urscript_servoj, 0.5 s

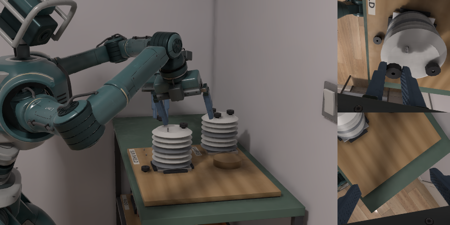R joints 106 74 -76 109 -77 93 154, 435 -325 241, 33 22 -92, 87 -46 20, 110. L joints 105 12 -87 88 111 -80 158, 422 -76 182, -5 -32 -95, 99 -15 0, 23. Torso joints 324. Base. Camera 77 -1545 582, 24 94 -25, 97 -24 0
servoj([1.8572, 1.2974, -1.3217, 1.8974, -1.3372, 1.6287, 2.6835]) # right
rq_move(0) # right
servoj([1.8282, 0.2118, -1.5102, 1.5310, 1.9438, -1.3922, 2.7548]) # left
rq_move(201) # left
set_torso([0.324])
set_base([0.000, 0.000, 0.0000])

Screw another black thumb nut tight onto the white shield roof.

servoj([1.8570, 1.2982, -1.3217, 1.8970, -1.3363, 1.6281, 2.6824]) # right
servoj([1.8165, 0.0827, -1.5209, 1.3844, 1.9152, -1.3720, 2.7834]) # left
rq_move(255) # left
